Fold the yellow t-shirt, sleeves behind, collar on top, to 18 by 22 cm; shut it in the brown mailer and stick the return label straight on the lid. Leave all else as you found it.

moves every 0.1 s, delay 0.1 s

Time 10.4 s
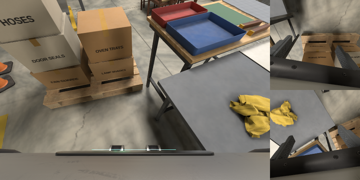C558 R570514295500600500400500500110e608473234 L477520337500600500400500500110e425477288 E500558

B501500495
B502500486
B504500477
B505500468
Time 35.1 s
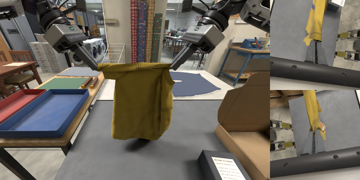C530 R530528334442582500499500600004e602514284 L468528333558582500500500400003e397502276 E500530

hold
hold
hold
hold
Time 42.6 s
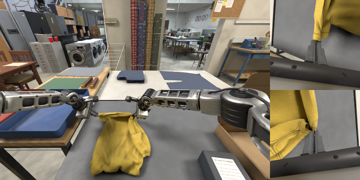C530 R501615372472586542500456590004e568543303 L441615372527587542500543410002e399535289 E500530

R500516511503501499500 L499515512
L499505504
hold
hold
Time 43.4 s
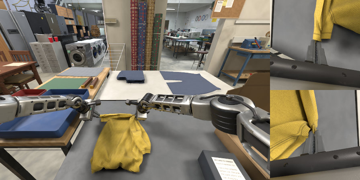C530 R501620376474585545499453588004e563548303 L441620375526585545501546411002e403541291 E500530

E500538
E500569
E500591
E500593
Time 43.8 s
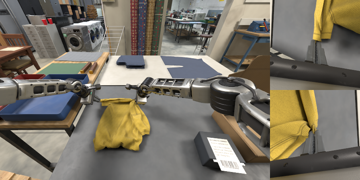C540 R501616378474585545500453588004e563544304 L441616377526585545501546411002e403537293 E500540

E500574
hold
hold
hold
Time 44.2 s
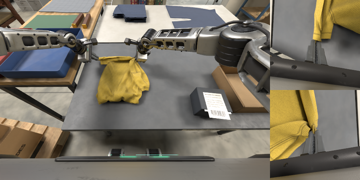C557 R501610382474585545500453588004e563538308 L441611381526585545501546411002e403531297 E500557

hold
hold
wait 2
R500500500500500500511
hold
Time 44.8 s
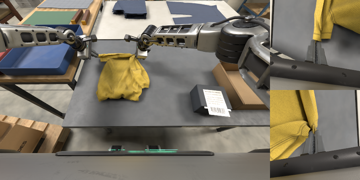C558 R501610382474585545500453588005e563538309 L441610381526585545501546411002e403531297 E500558

hold
hold
R500500500500500500516
hold
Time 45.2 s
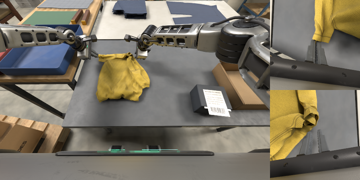C558 R501610382474585545500453588028e563538308 L441610381526585545501546411002e403530297 E500558

hold
hold
R502494498500500500504
R507480494
R512469492500500500506
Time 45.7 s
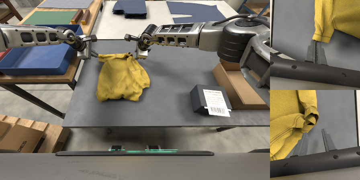C558 R502608381474585545500453588035e564537308 L441610381526585545500546411002e403530297 E500558

R513465491
R510472492
R505486496
hold
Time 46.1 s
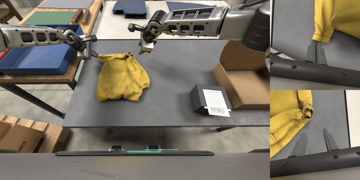C558 R507595378474585546500453588041e573529308 L441610381526585545500546411002e403531297 E500558

R500500500
hold
hold
R501501492498506501500
R503501484496513502500
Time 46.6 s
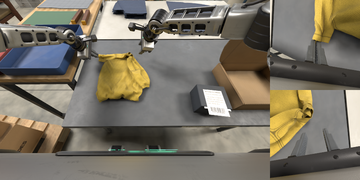C558 R507595377474585545501453588041e574528308 L441610381526585545500546411002e403530297 E500558

R503500480495515503500e506492499
R504500481495515503500e504491499
R504501480495516503500e506494498
R503501480495516503500
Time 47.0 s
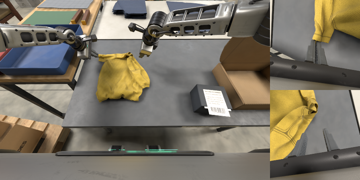C558 R508595369480587544522460589041e576525307 L441610381526585545500546411002e403530297 E500558

R503501480494515503500
R503500481494515503500
R503500480494515503500
R502501480495515503503
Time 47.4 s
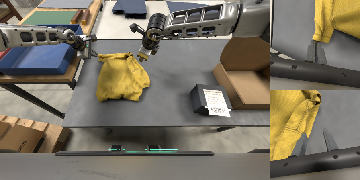C558 R510595361486590541544469584041e578524306 L441610381526585545500546411002e403530297 E500558

R502501480495516503500
R503501480494516503500
R503501480494515503500
R503501480495515503500
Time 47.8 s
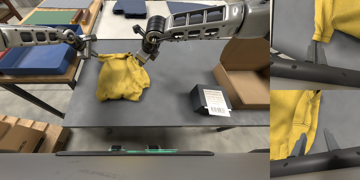C558 R511596352491593536564478574044e580524306 L441610381526585545500546411002e403530297 E500558

R503501480495515503500
R503500480494515503500
R502500479494516503500
R502501479495516503500e502498499
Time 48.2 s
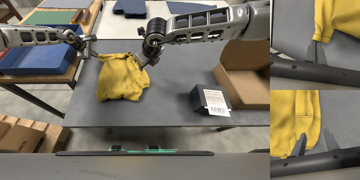C558 R512596343494595531580486558044e581524305 L441610381526585545500546411002e403530297 E500558

R502501479495515503500
R503500480494515503500
R502500480494515502500
R502501480494515502500
